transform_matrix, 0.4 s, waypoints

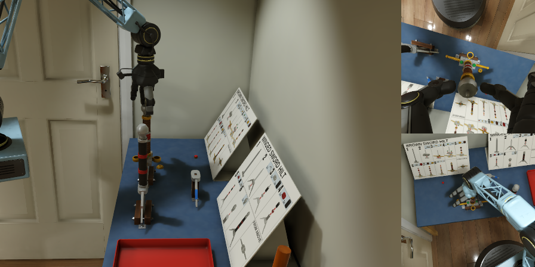R 600 32 282, 0 0 -100, 17 99 0, 48, tips 0 -37 158, 30 125 157, 0 35 160, -30 125 157. Camera 113 -1361 791, 42 82 -37, 90 -44 4
matrix: -0.986 0.169 0.003 0.600 0.169 0.986 0.001 0.032 -0.003 0.001 -1.000 0.282; gripper: 0.048; thumb: 0.000 -0.037 0.158; index: 0.030 0.125 0.157; middle: 0.000 0.035 0.160; ring: -0.030 0.125 0.157

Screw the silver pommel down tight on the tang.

matrix: -0.858 -0.513 0.002 0.599 -0.513 0.858 0.002 0.032 -0.003 0.001 -1.000 0.283; thumb: 0.000 -0.036 0.158; index: 0.030 0.124 0.157; middle: 0.000 0.034 0.160
